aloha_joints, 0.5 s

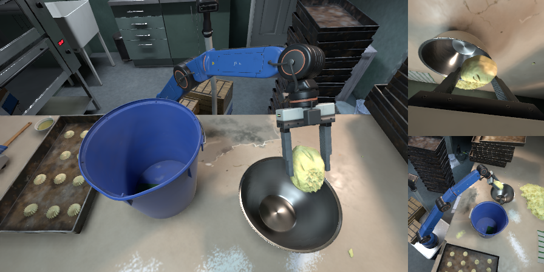R joints -68 36 34 -24 76 37, 736 780 169, 57 34 -75, -49 87 3, 86. Camera 1078 652 637, -57 -29 -76, -39 92 -6
[-1.182, 0.627, 0.592, -0.419, 1.325, 0.653, 0.67]

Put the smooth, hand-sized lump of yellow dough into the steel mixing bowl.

[-1.065, 0.685, 0.623, -0.254, 1.311, 0.468, 0.63]
